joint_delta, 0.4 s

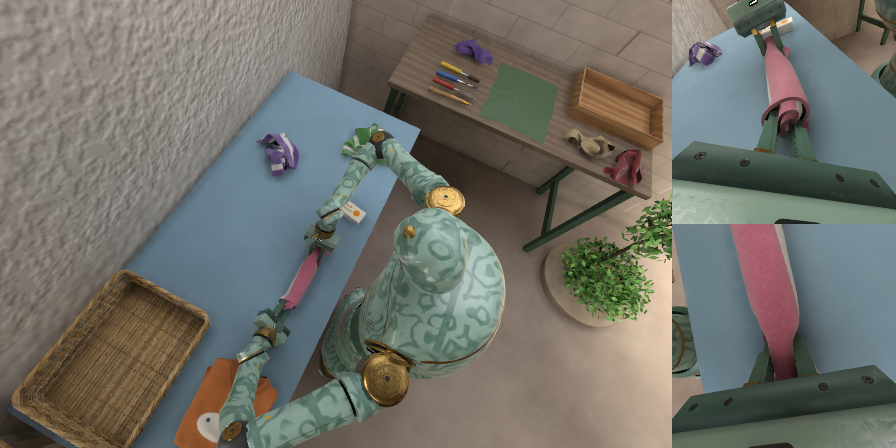R joints 85 41 -106 121 -125 58 -23, 375 -65 22, -1 43 -91, 100 1 -1, 24. L joints 102 52 -145 109 14 35 167, 383 138 37, 0 -90 -44, -83 25 -51, 17. Torso joints 276. Base. Camera 256 322 1148, 9 -43 -90, -90 -43 12

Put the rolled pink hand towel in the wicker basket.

R499499499498499500501496 L527522480503464523484499 B500500500
